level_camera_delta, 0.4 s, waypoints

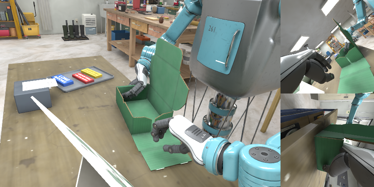R -39 371 699, -72 62 -31, 33 -9 -94, 3, tips 13 40 122, 22 57 124, 4 59 126. L 76 321 371, -39 78 48, 56 62 -55, 15, tips 15 -31 125, 21 -62 126, 4 -61 125. Base. Camera 404, 3 46 89, 100 -6 0

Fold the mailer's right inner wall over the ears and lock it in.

R501510500503500502497t506524489i498487494m500487494 L503526480505500505501t500500500i500500500m500499501 B500500500
